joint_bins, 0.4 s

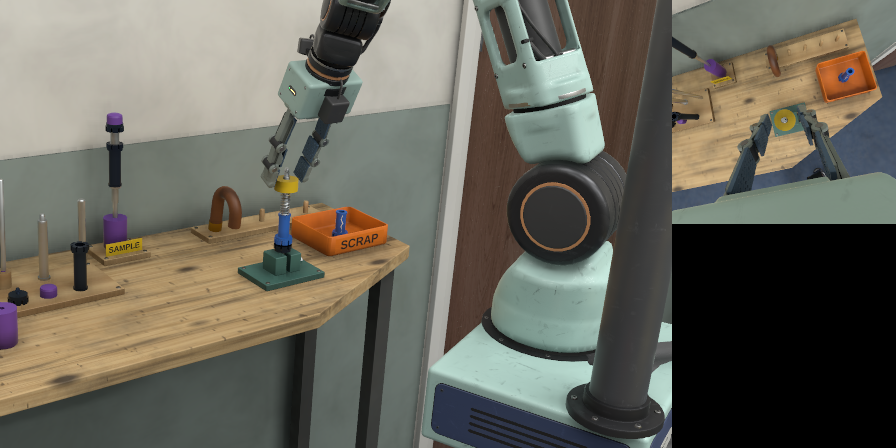R joints -2 20 -33 113 30 27 -30, 525 -231 174, 40 -15 -91, -36 -93 0, 48. Torso joints 261. Camera -251 1000 624, 46 -82 -34, -86 -51 7

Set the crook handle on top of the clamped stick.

131 156 122 75 134 160 135 89 127
